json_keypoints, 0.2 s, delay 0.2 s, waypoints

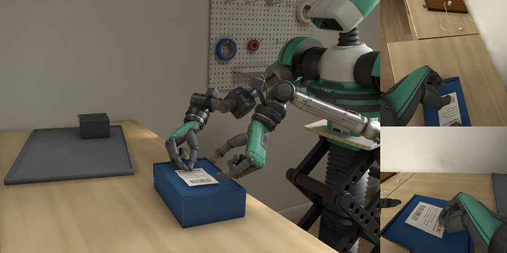R 687 63 81, 7 64 -76, 99 -11 0, 0, tips 17 42 122, 17 54 123, 6 44 69, -10 40 61, -21 39 55. L 679 194 127, 63 -54 -56, -17 -79 58, 15, tips 15 -26 124, 15 -68 125, 7 -44 74, -10 -40 66, -22 -39 60. Base. Camera 1112 844 430, -47 -85 -26, -88 48 1
{"right": {"points": [678.0, -14.4, 172.6, 676.9, 64.0, 81.2, 696.8, 61.8, 81.2], "thumb": [17.5, 41.9, 121.8], "index": [16.9, 53.6, 122.7], "middle": [6.2, 44.2, 69.1], "ring": [-9.6, 39.9, 61.2], "little": [-20.8, 39.4, 55.1]}, "left": {"points": [603.2, 258.7, 193.6, 675.9, 179.9, 137.1, 681.8, 207.4, 116.8], "thumb": [15.1, -26.0, 124.3], "index": [15.0, -67.7, 125.3], "middle": [6.6, -43.6, 73.8], "ring": [-10.0, -40.0, 65.9], "little": [-21.5, -38.6, 59.9]}, "base": [0.0, 0.0, 0.000]}

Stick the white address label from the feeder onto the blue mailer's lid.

{"right": {"points": [677.1, -13.2, 165.9, 676.2, 64.4, 73.7, 696.1, 62.0, 73.7], "thumb": [15.4, 36.1, 123.8], "index": [15.7, 59.7, 124.8], "middle": [6.2, 43.3, 68.0], "ring": [-9.7, 40.0, 59.2], "little": [-21.4, 40.3, 54.6]}, "left": {"points": [644.0, 302.4, 211.7, 696.0, 217.2, 142.8, 713.0, 245.0, 130.2], "thumb": [15.3, -25.6, 124.4], "index": [15.3, -67.8, 125.0], "middle": [6.5, -43.7, 74.0], "ring": [-10.1, -40.3, 65.3], "little": [-20.8, -39.6, 59.0]}, "base": [-0.4, 0.3, 0.001]}
